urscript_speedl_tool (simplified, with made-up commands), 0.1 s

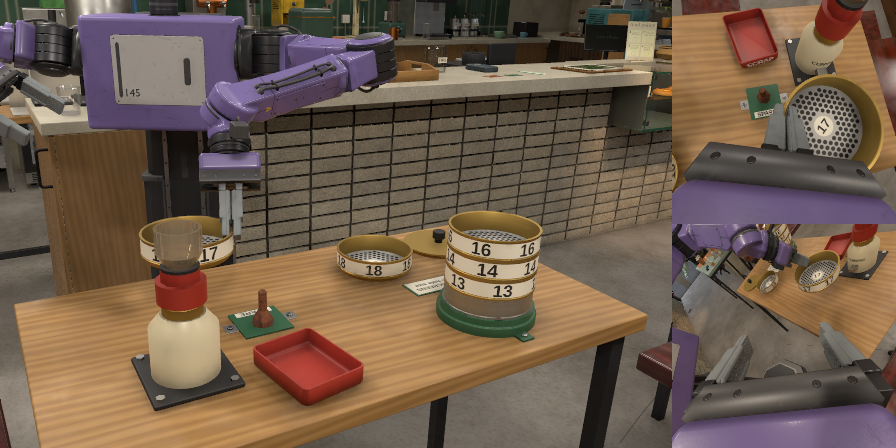R -489 209 1072, 85 52 -1, -21 33 -92, 94. L -154 352 944, 9 80 -59, -99 0 -14, 6. Base. Camera 491, 1 34 94, 100 -2 0

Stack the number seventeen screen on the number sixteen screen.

right: speedl(in_tool([0.000, 0.000, 0.000, 0.00, 0.00, 0.00]), a=5)
right: rq_move(0)
left: speedl(in_tool([0.014, -0.213, -0.110, 0.16, -0.01, -0.20]), a=5)
left: rq_move(254)
set_base([0.000, 0.000, 0.00])
